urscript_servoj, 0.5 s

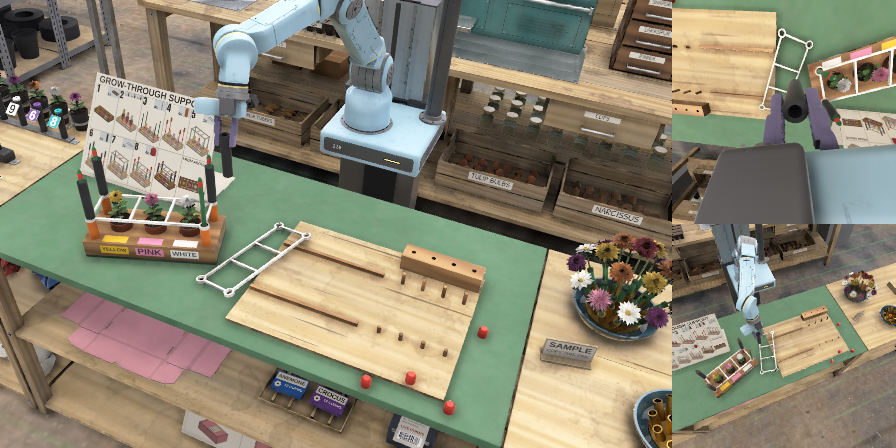R joints -2 39 -24 68 13 68 -61, 723 -94 365, 40 11 -91, 25 -97 -1, 21. Torso joints 572. Base. Camera 1703 525 1064, -73 -27 -63, -39 92 5
servoj([-0.0299, 0.6740, -0.4207, 1.1817, 0.2341, 1.1839, -1.0591])
rq_move(179)
set_torso([0.572])
set_base([0.000, 0.000, 0.0000])

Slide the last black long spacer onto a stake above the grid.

servoj([0.1150, 0.7604, -0.3876, 1.0221, 0.2187, 1.2859, -1.1559])
rq_move(255)
set_base([0.000, 0.000, 0.0001])
